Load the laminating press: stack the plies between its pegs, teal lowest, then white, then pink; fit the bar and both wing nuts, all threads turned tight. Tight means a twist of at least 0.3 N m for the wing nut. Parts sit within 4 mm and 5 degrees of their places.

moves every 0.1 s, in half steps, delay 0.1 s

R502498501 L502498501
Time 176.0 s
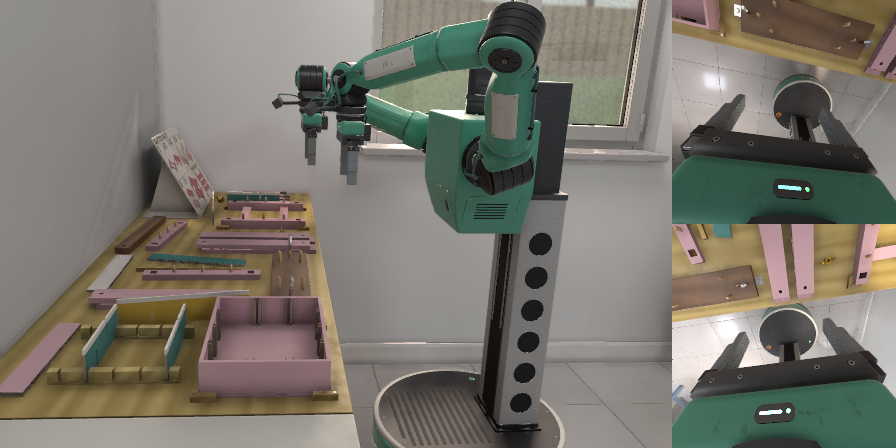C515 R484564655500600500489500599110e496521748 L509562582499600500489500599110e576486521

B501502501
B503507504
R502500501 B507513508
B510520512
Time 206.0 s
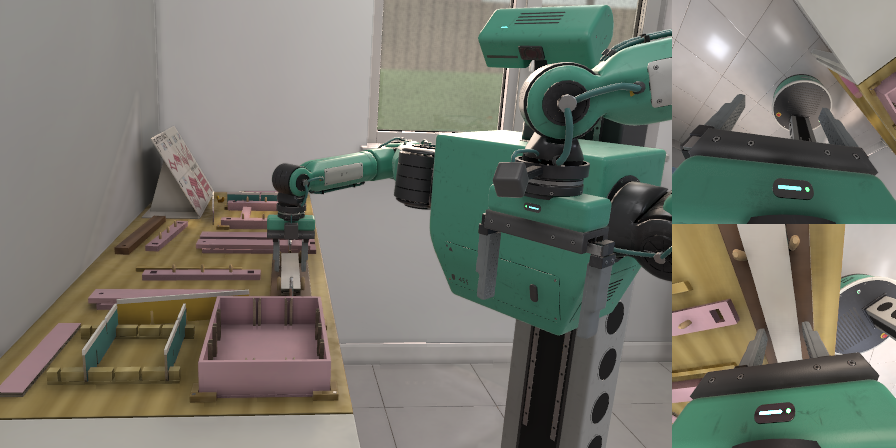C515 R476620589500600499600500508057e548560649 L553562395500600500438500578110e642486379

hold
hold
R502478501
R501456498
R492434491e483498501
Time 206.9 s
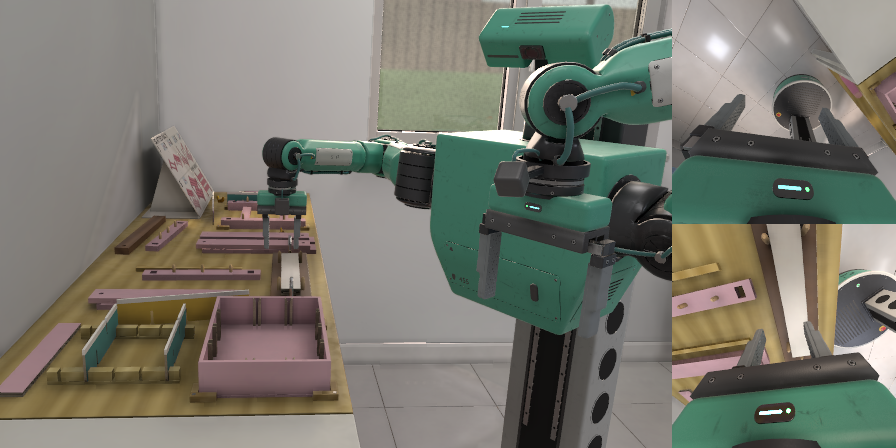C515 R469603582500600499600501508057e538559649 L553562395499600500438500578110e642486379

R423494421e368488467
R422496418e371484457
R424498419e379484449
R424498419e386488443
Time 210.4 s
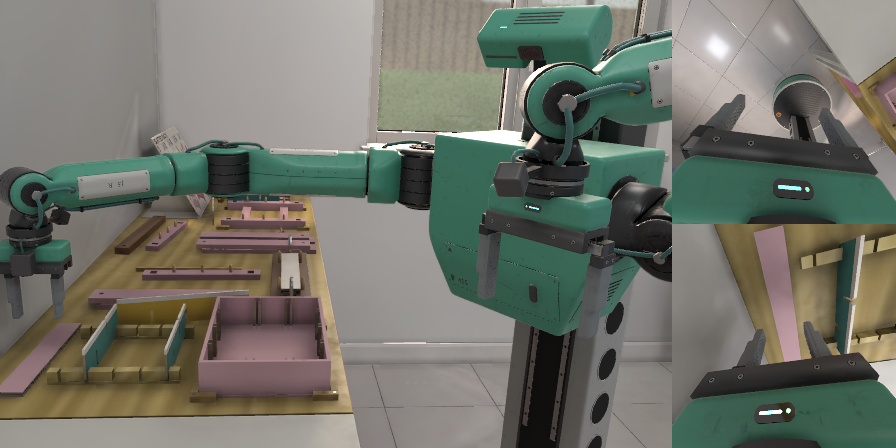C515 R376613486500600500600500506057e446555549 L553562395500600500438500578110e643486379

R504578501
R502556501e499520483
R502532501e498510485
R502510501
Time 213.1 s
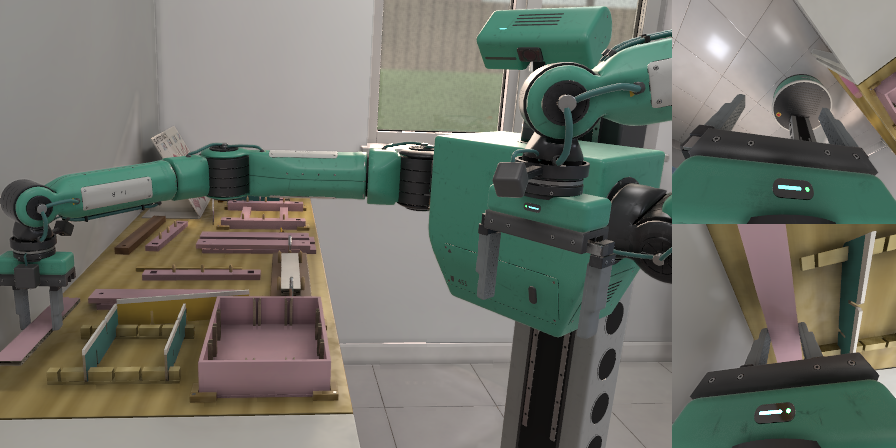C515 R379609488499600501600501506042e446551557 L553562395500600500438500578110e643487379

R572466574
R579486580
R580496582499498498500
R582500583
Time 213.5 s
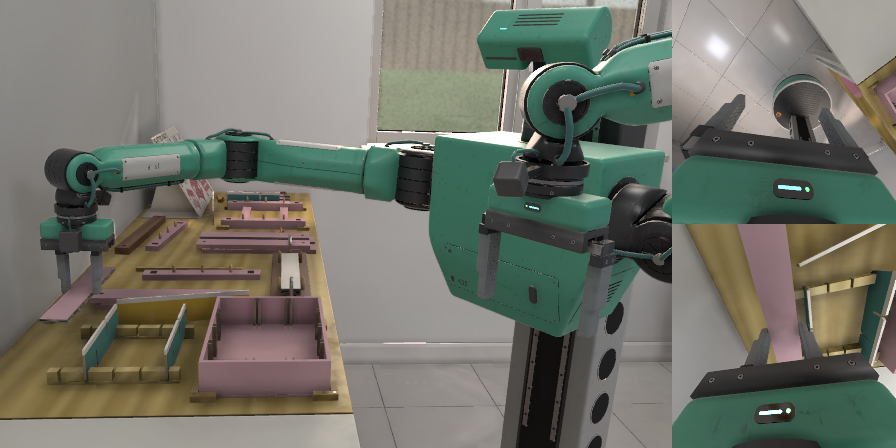C515 R394602504499600500600501507042e452550582 L553562395500600500438500578110e643487379

R584500583
R584500581e549498596
R582500581
R584500583
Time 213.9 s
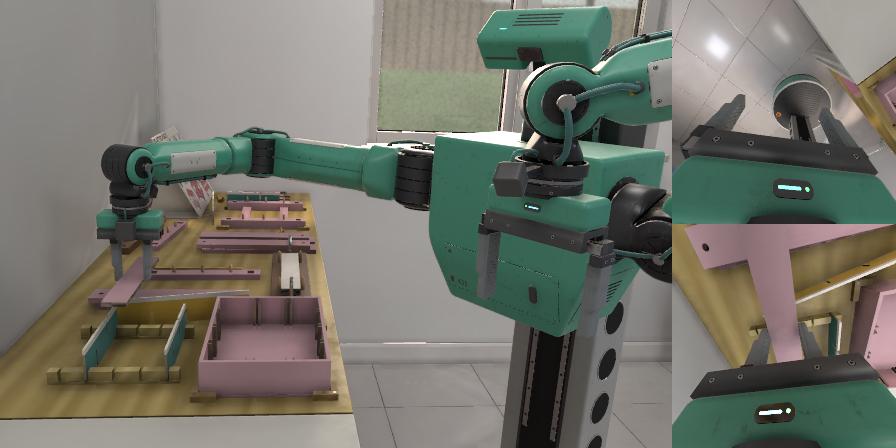C515 R411602521499600500600501507042e462550604 L553562395500600500438500578110e642486379

R584500583
R582500581
R582500581502498499500
R582500583
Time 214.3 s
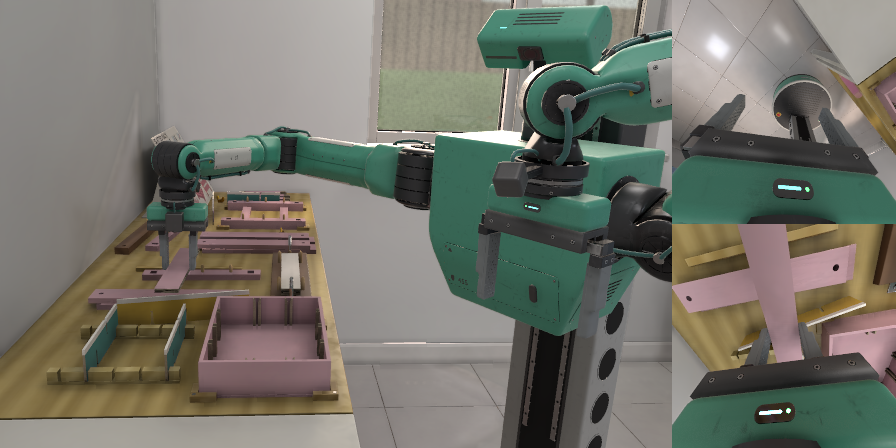C515 R426602537499600500600501507042e473552618 L553562395500600500438500578110e642486379

R582500583
R582500581
R584498581e605514562
R582498581
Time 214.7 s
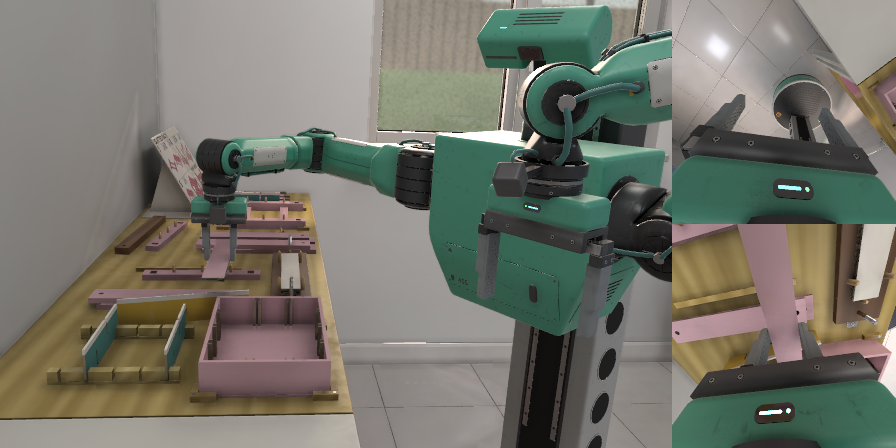C515 R445602557499600501600501508042e499554638 L553562395500600500438500578110e642486379

R582500581
R582500581e621516542
R580500580500500500500
R577508577
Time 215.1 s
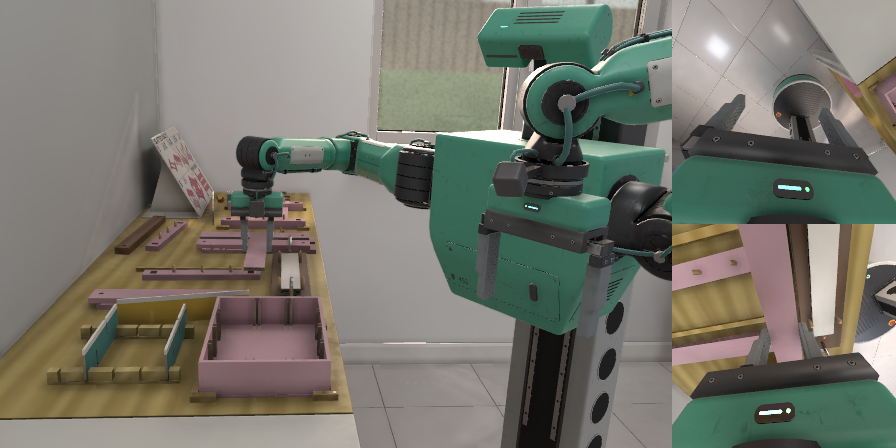C515 R463603575499600500600501508042e526558647 L553562395500600500438500578110e642486379

R573522570e625510514
R554532551501498498500e596512508
R531534530
R511526512
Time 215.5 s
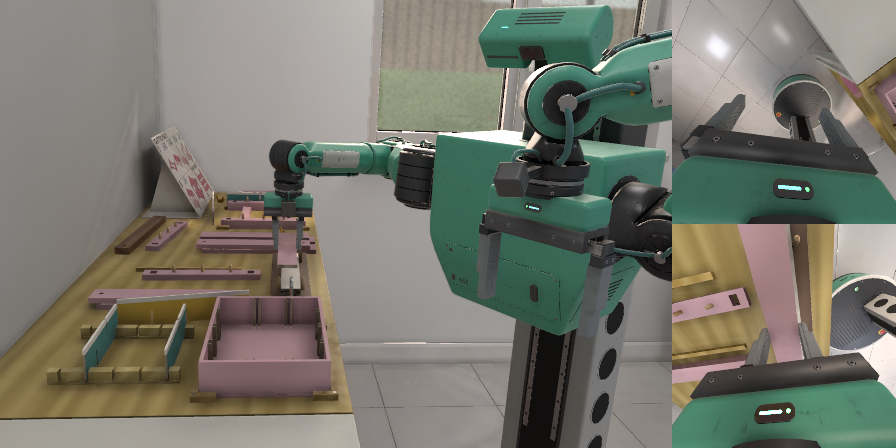C515 R476608588499600500600501509042e547560649 L553562395500600500438500578110e642487379

R503512503
hold
hold
hold
hold
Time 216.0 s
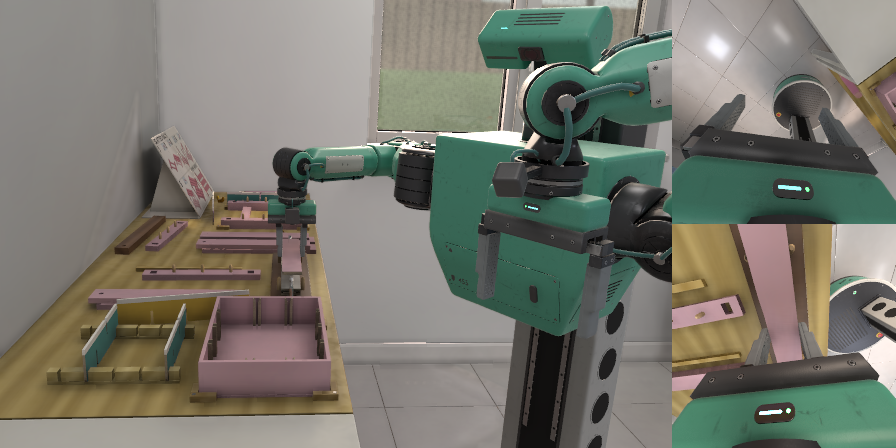C515 R476611589500600500600500509042e548559649 L553562395500600500438500578110e642487379

hold
R500508500499500502500
R500518500
R500522500499502502500
R502524501
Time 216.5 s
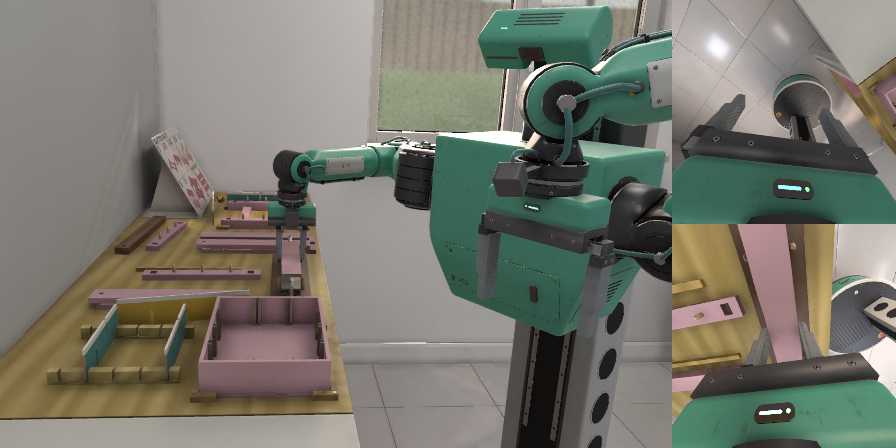C515 R476613589499600500600501509042e548559649 L553562395500600500438500578110e642487379

R502524501e504506501
R502520501e502506501
R500510500e498504499
R502502501
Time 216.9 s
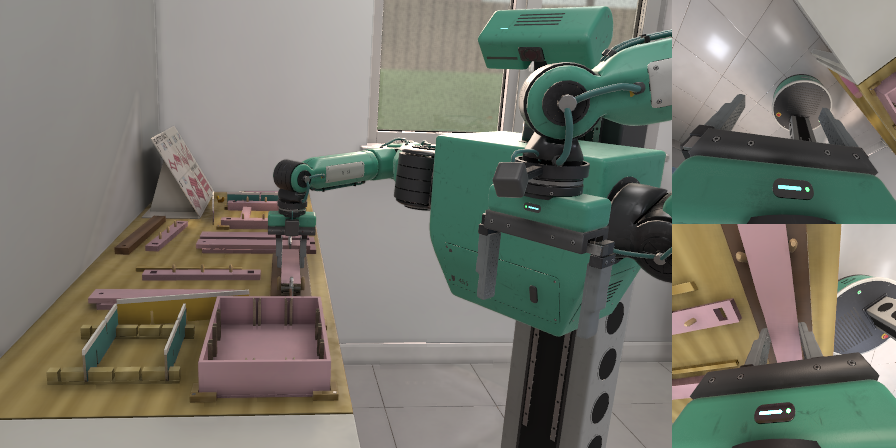C515 R476618589499600500600501508042e548560649 L553562395500600500438500578110e642486379

hold
hold
R502500501500500500515
hold
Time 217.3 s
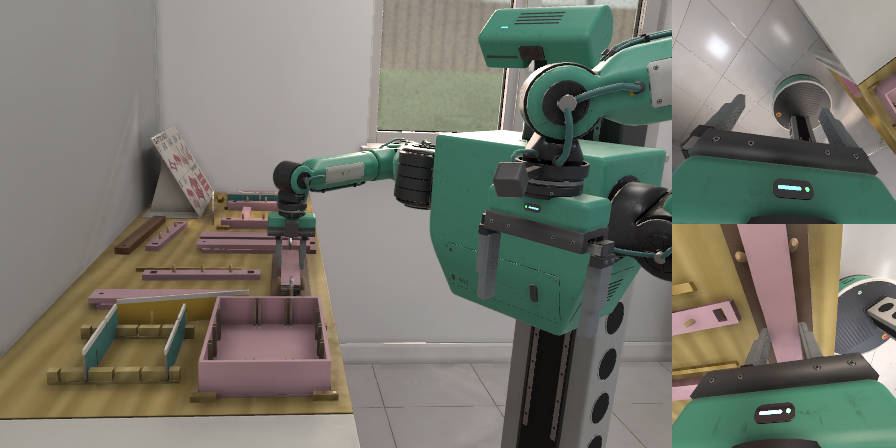C515 R476618589499600500600501508042e548560649 L553562395500600500438500578110e642486379

hold
hold
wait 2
R502486501
R502472501
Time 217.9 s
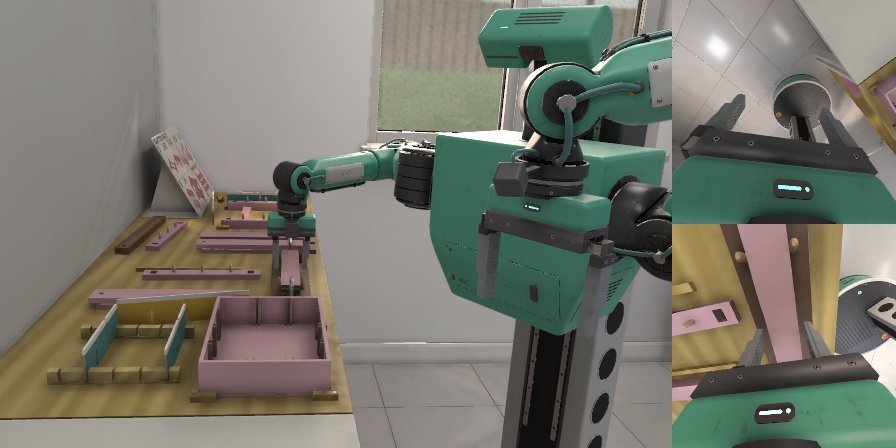C515 R476618589499600500600501508057e548560649 L553562395500600500438500578110e642486379

R502450499
R502432499e496498501
R502424501501500498500e487500500
R502426501e489486503
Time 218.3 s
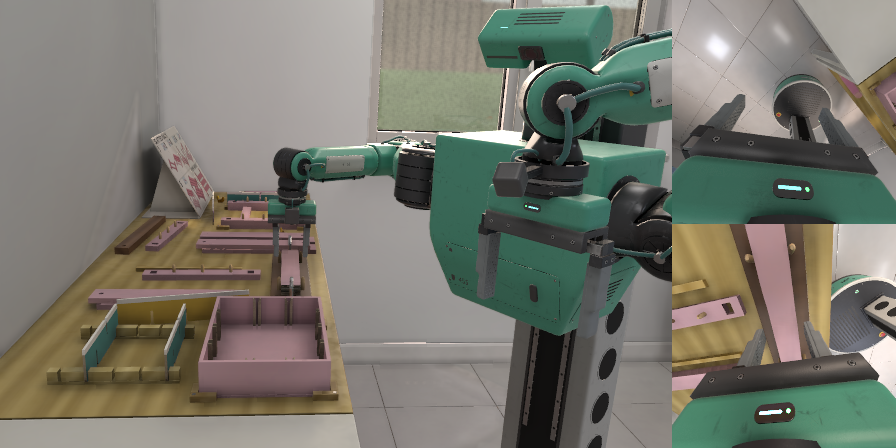C515 R476609589499600500600501508057e548559649 L553562395500600500438500578110e642487379

R502444501e493470502
R502466499e494472500
R500482500
R500494500
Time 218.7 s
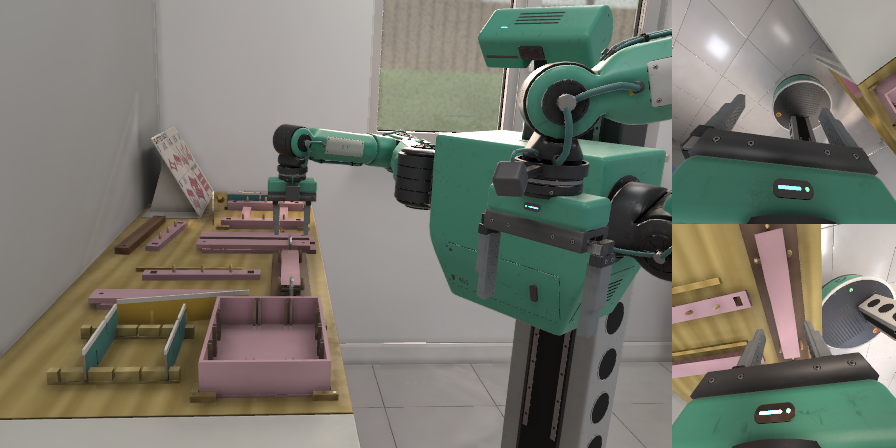C515 R476596589500600500600500508057e546554649 L553562395500600500438500578110e642486379

hold
hold
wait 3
R502500501
hold
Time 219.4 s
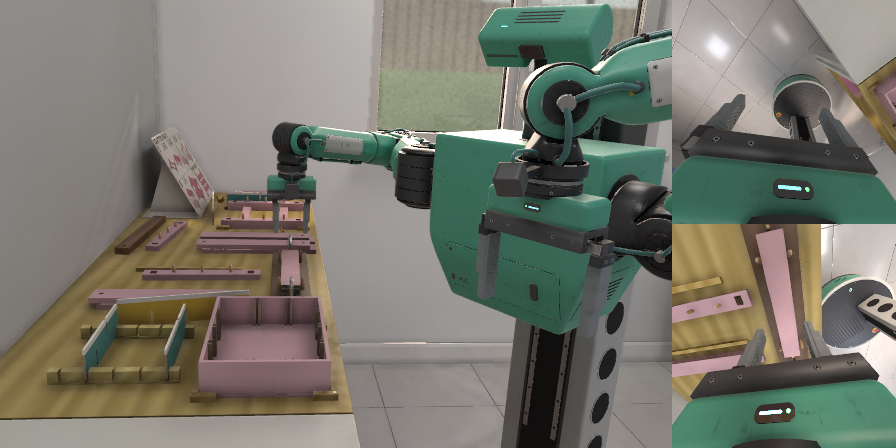C515 R476596589500600500600500508057e546554649 L553562395500600500438500578110e642486379

hold
hold
B499498499
B498493497
B496484493
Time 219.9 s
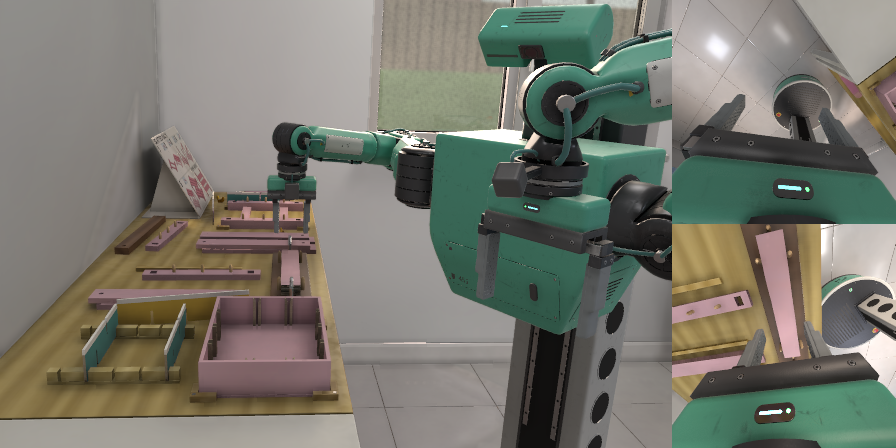C515 R476596590500600500600500508057e546554651 L552562396499600500438500579110e641486380

B493475488
R498502506 B490467484
B488461481
B486454478
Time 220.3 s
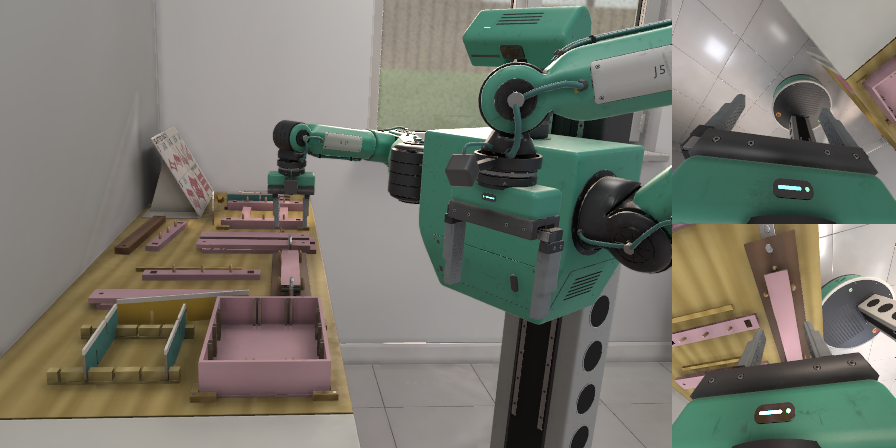C515 R474596609500600500600500503057e547554666 L542562411499600500442500581110e630486391

B484448476
B483444473
B481439470
B480436469
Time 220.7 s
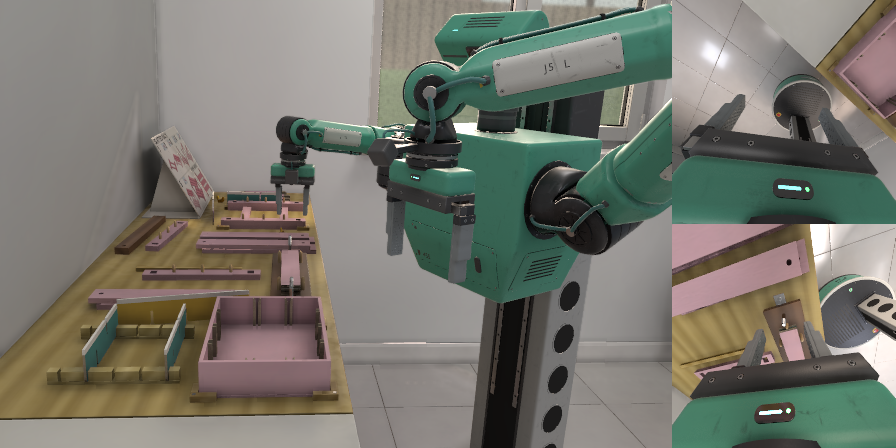C515 R474596642500600500600500495057e551554693 L525562440500600500449500586110e611486412

B479433469
B479433468
B479434468
B479434468
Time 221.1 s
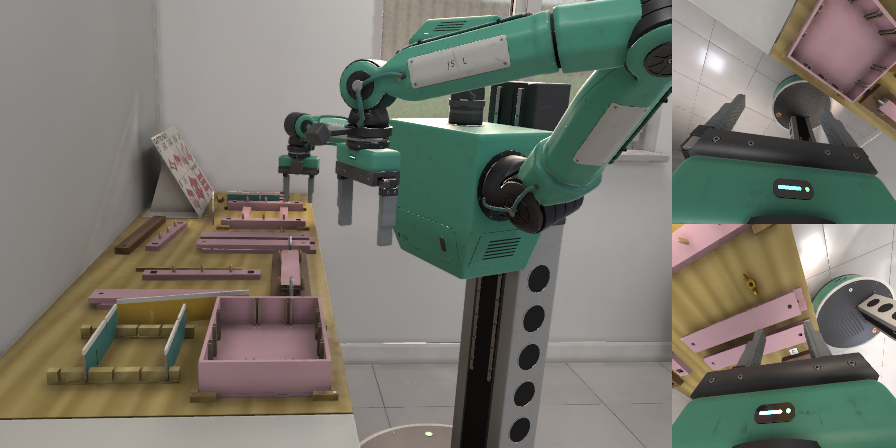C515 R477596683500600500599500485057e559554726 L508562477500600500457500590110e591486441

B480437470
B481440471
B483444473
B485449476
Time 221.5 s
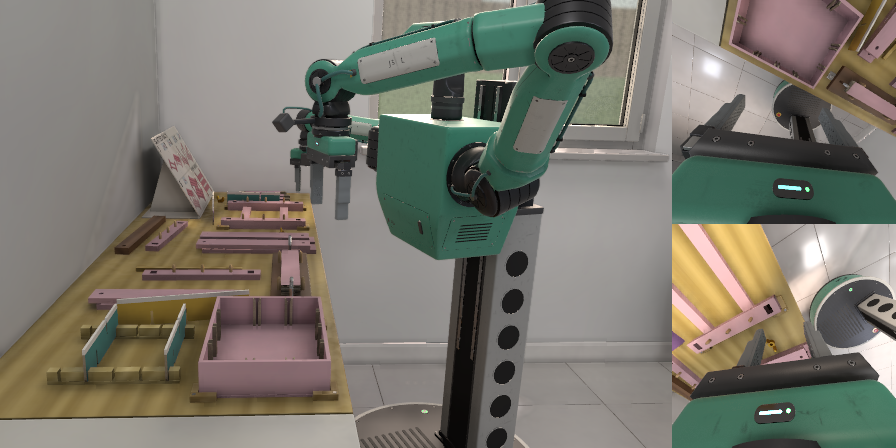C515 R483596719500600500597500477057e568554755 L496562511500600500465500594110e576486467

B486455478
B488462481
B491470485
B494478490
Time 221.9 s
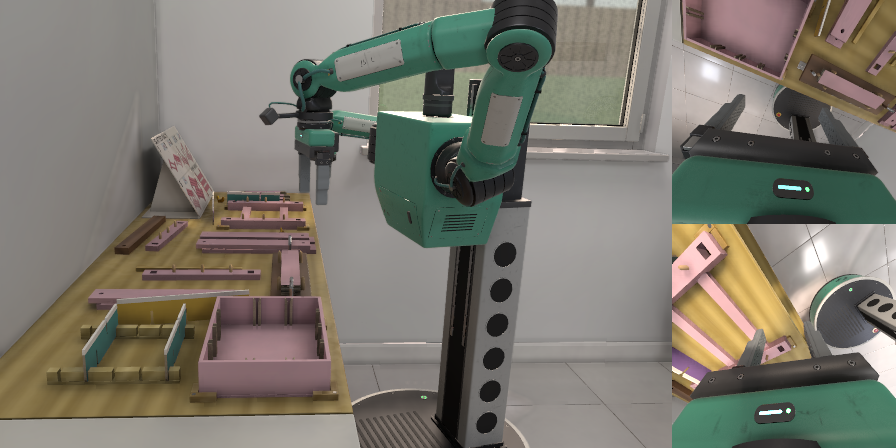C515 R489597742500600500596500471057e576554773 L490562534500600500471500596110e567486485

B496486493
B498493497
hold
hold
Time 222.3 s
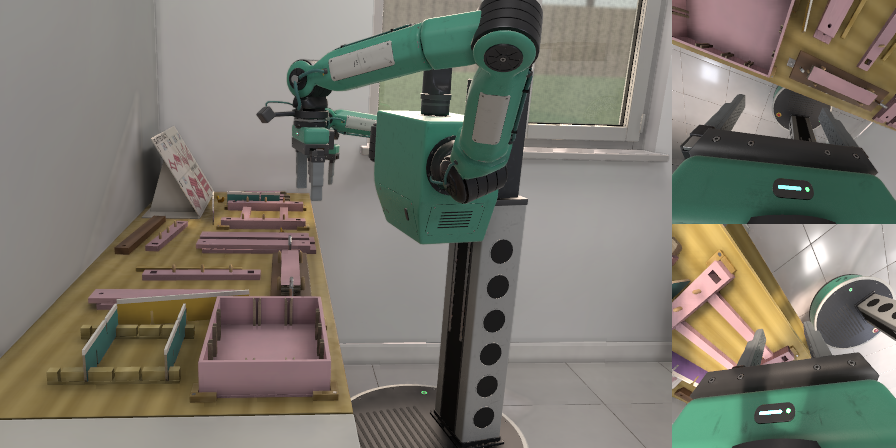C515 R490596747500600500595500470057e578554777 L488562538500600500472500596110e565486490

hold
hold
R490498493500500500495 L509498490
R472498483500498500500 L520498475
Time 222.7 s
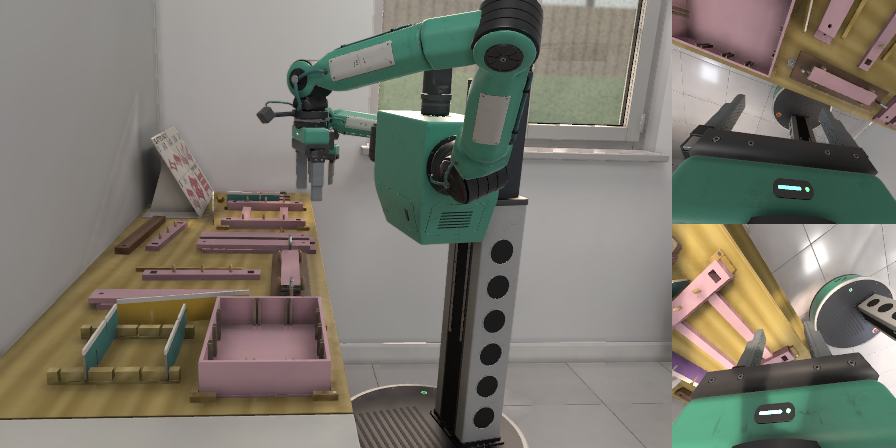C515 R489596746500600500595500470052e576554777 L489562537500600500472500596110e566486489

R448496470500496500500 L533500453
R429496458500494500500e395494529 L545500434
R414496452500494500500e375498527 L554500422
R409494450499494502500e369498519 L561500416
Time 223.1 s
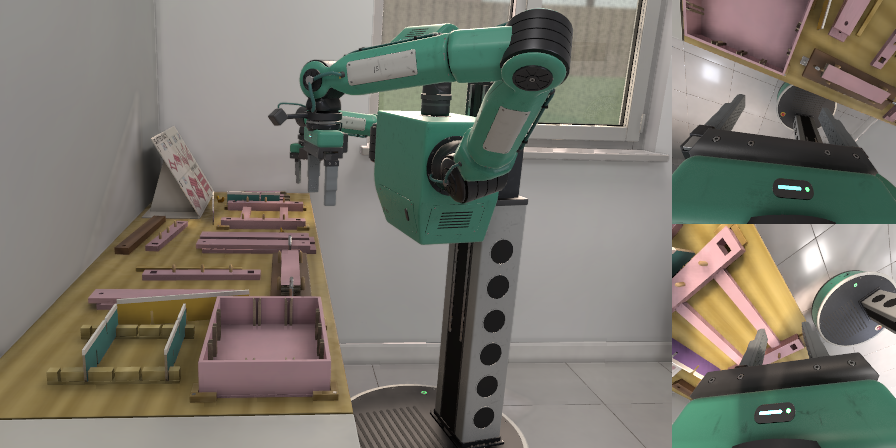C515 R474596738501600500596499474052e555553783 L497562525499600500472499596110e579496481

R405494447499494502500e368496509 L563498414
R407496447501494502500e371496499 L561498416
R407496449502494501500e373498491 L557500419
R407496449500492500500 L551500427
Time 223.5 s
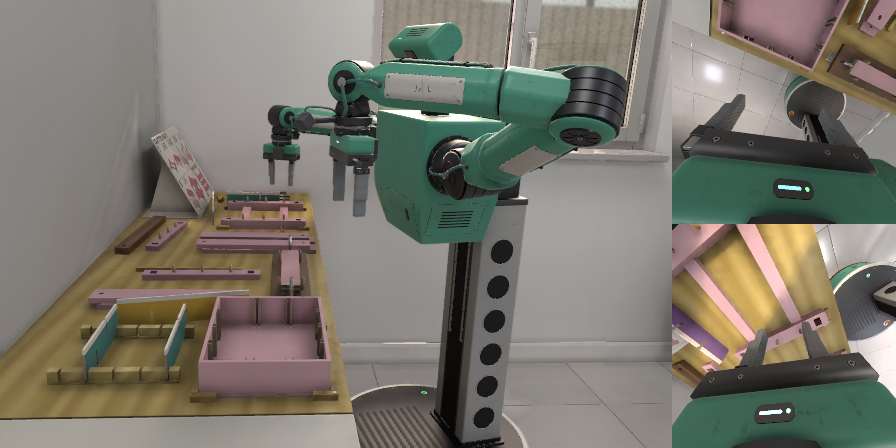C515 R453595727500600501598500478052e527552783 L510562507499600501472499596110e596518472

R407496449499492502500 L538500449499500498500
R407496449499494502500 L524498468
R407496449499494502500 L513498485
R407496449499494502500 L506498495
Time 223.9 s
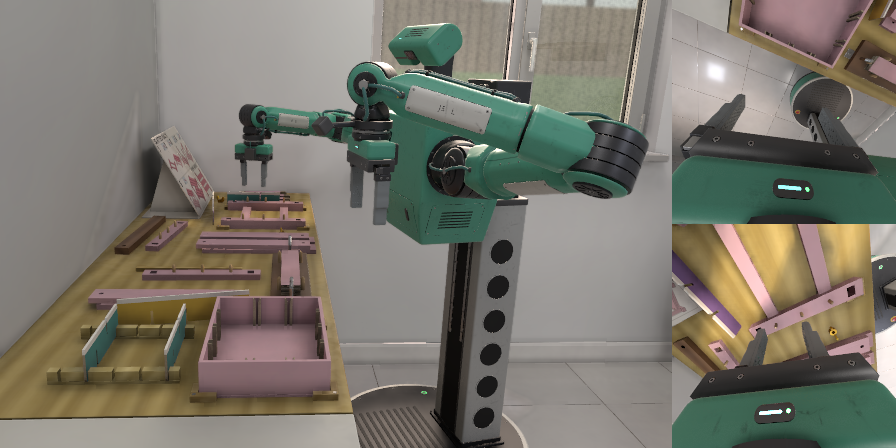C515 R432595715500600500599500483052e502552776 L515562499499600500472500596110e600531469

R409496450499494502500
R407496449499494502500
R406496451499494502500e411496442 Le498496501
R407496449500492500500
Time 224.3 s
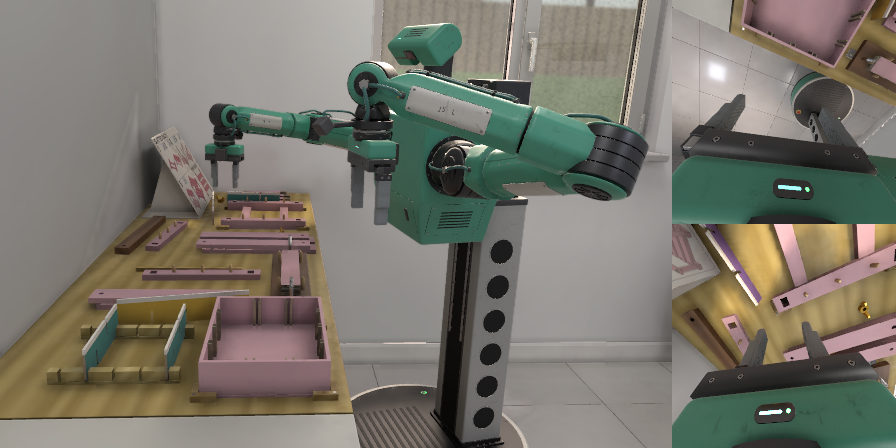C515 R411595704500600500599500488052e482552765 L515562499500600500472500596110e600531469

R407494449501492502500
R409496450501494502500
R406496451499494502500
R404496451499494502500
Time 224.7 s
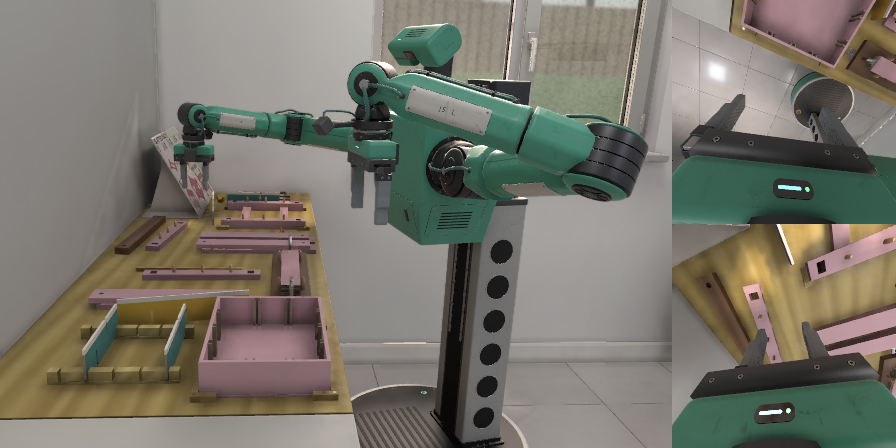C515 R391594692500600500600500493052e464552749 L515562499500600500472500596110e600531469

R406496451499494502500
R408496452499494502500
R411496455499494502500
R419496457501494502500
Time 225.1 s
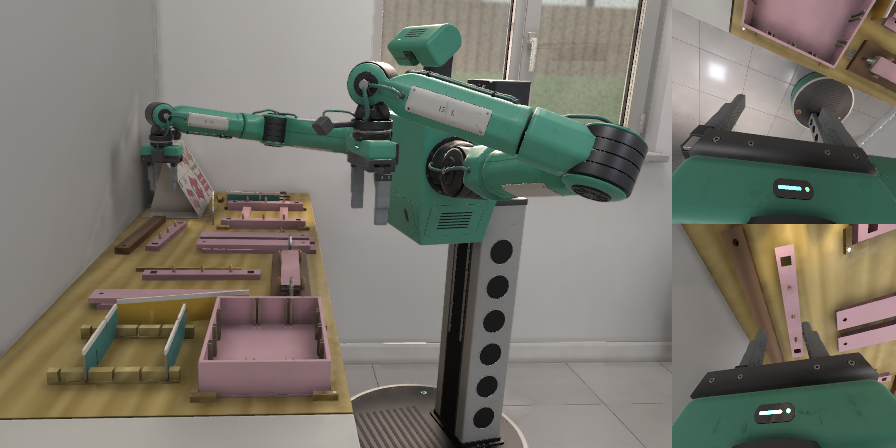C515 R370594681501600500600499497052e451551728 L515562499500600500472500596110e600531469

R440496470501496502500
R461496482499496502500
R483496495499498502500
R496496501
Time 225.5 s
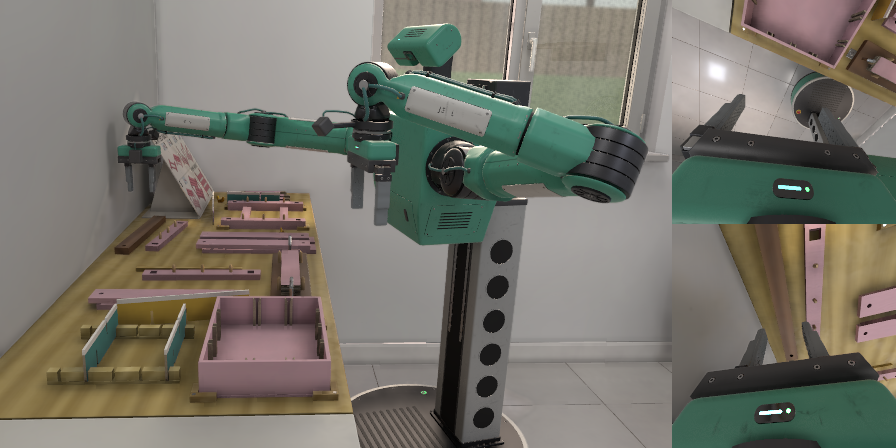C515 R361593676500600500600500500052e445549715 L515562499500600500472500596110e600531469

hold
hold
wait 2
R501500502 L504498501
R501500504 L506496502
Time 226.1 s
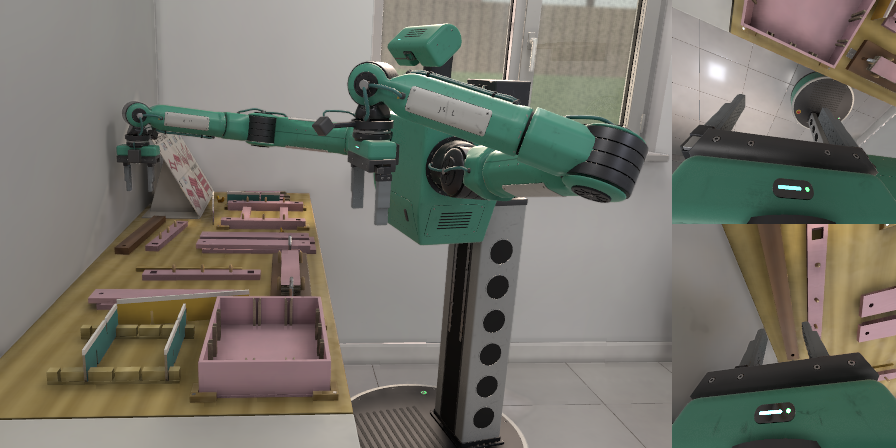C515 R361593676500600500600500500052e445549715 L515562499500600500472500596110e600532469

hold
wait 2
R504498501
hold
hold
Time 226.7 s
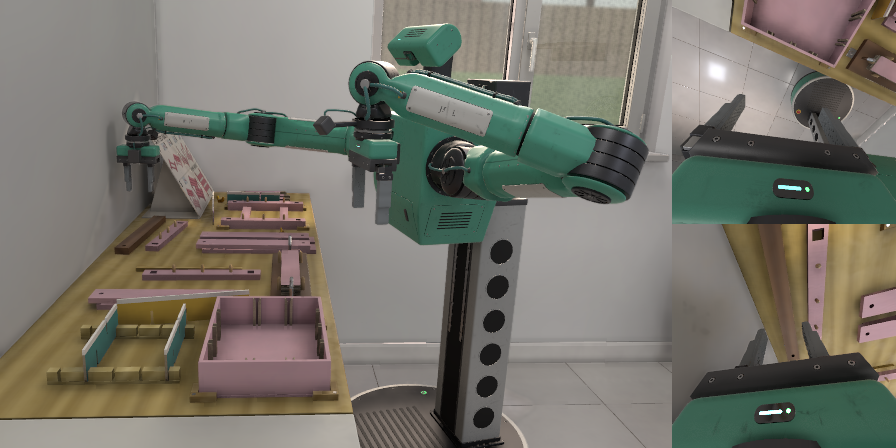C515 R361593676500600500600500500052e445549716 L515562499500600500472500596110e600532469

hold
R501510502
R501524502
R503548505
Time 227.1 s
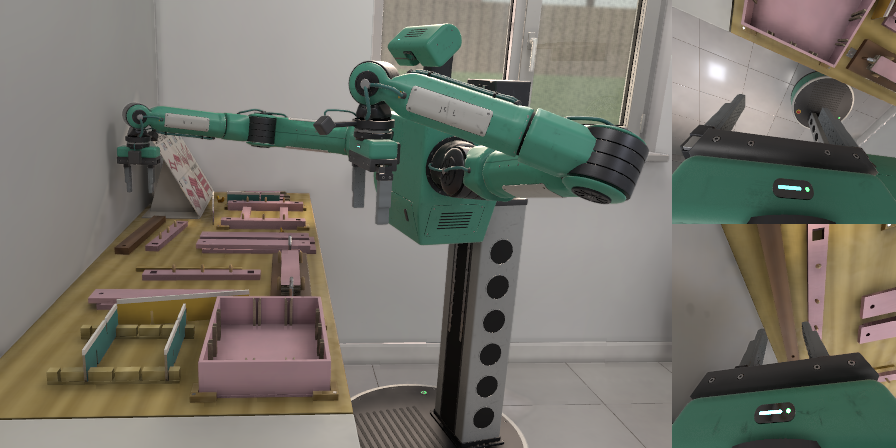C515 R361595676500600500600500500052e445550716 L516562499500600500472500596110e600532469

R503568505
R501588504
R501592504
R501586502
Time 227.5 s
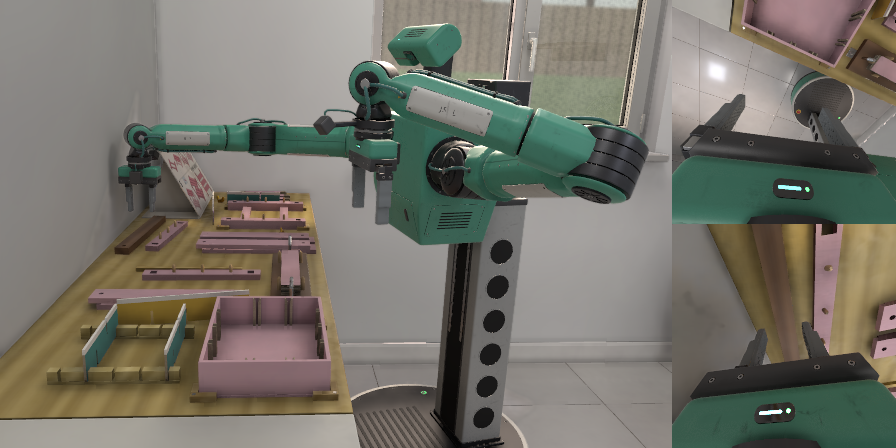C515 R361614677500600500600500500052e446559717 L515562499500600500472500596110e600532469

R501574502
R504552501
R504530501
R502512501
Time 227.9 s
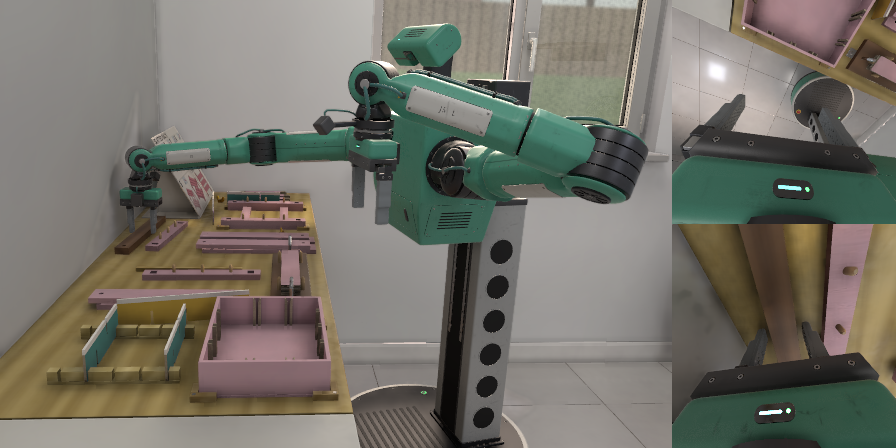C515 R361626677500600500600500500052e446564716 L515562499500600500472500596110e600532469

hold
hold
R502498501
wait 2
R502498501500500500480
hold
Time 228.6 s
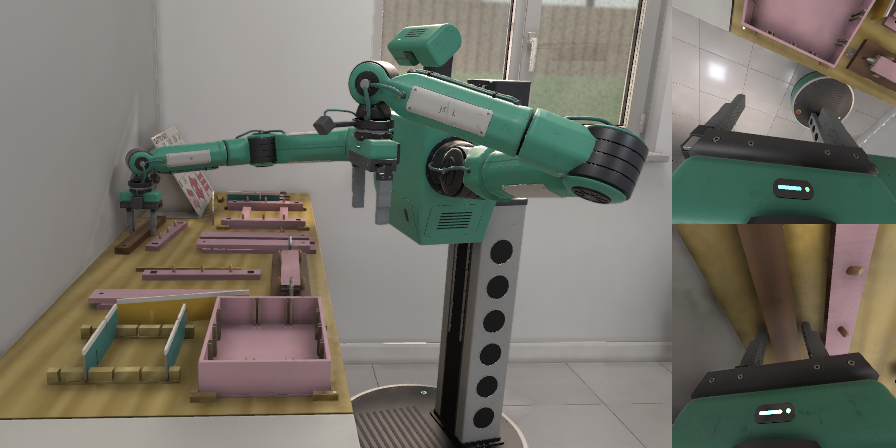C515 R361627677500600500600500500043e446565716 L515562499500600500472500596110e600532469

hold
hold
R502490501
R502474501
R502446501e496470499
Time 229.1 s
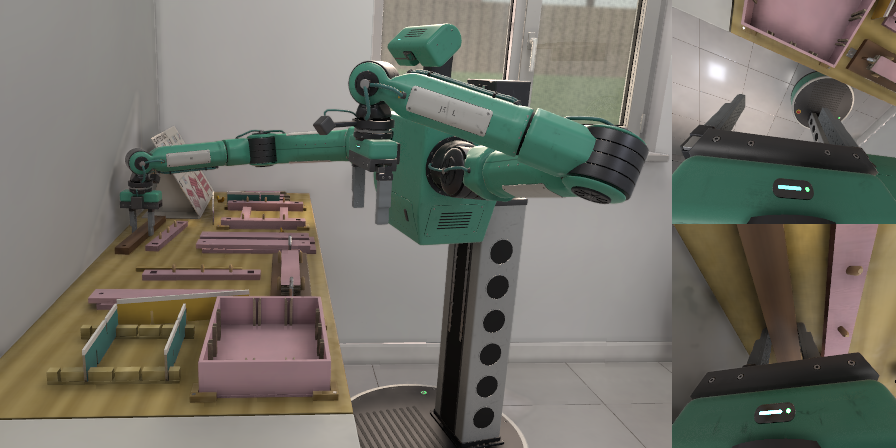C515 R361626677500600500600500500038e446564716 L515562499500600500472500596110e600532469

R504416501
R517404491
R542414471
R564436452500498500500
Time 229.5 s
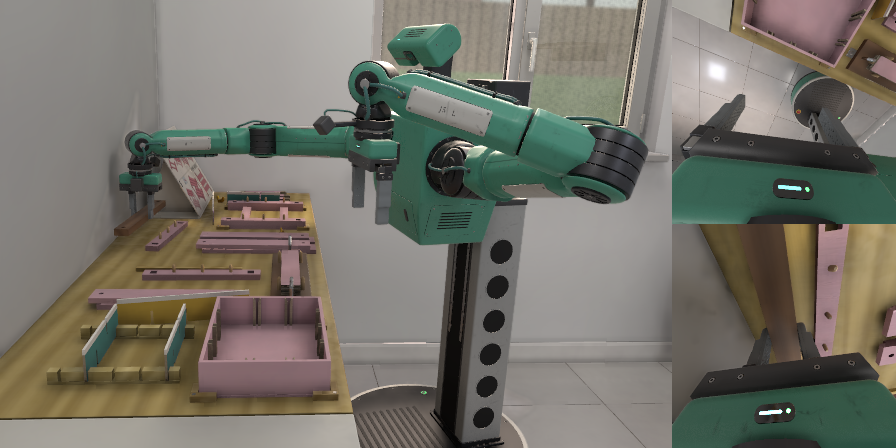C515 R363609675500600500600500500038e447555720 L515562499500600500472500596110e600532469

R580464440
R590486435501498498500
R591496433
R592498429498498499500
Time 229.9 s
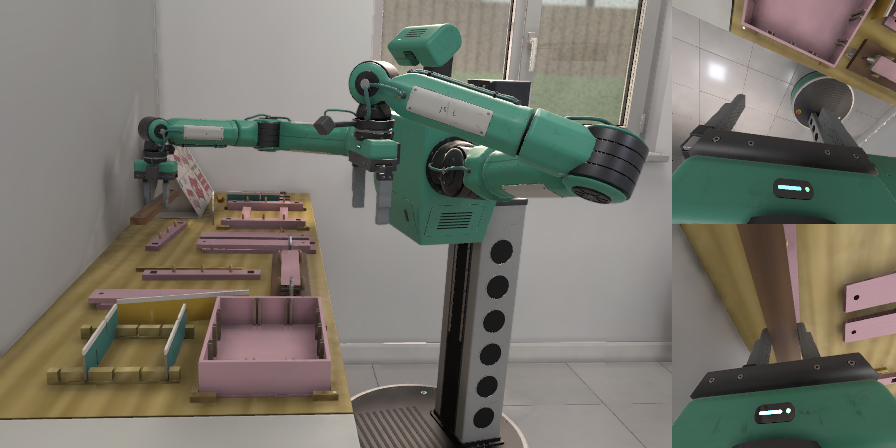C515 R378603664499600501600501501038e449554725 L516562499500600500472500596110e600532469

R593500432498498499500
R593500434501498498500
R591500431501498498500
R592500429
